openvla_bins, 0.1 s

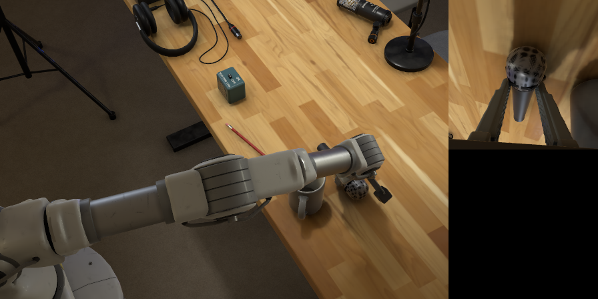R 278 61 1366, 8 21 97, -84 54 -5, 36. Camera 1167, -7 -60 -79

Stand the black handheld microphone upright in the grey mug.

128 128 128 128 128 128 86
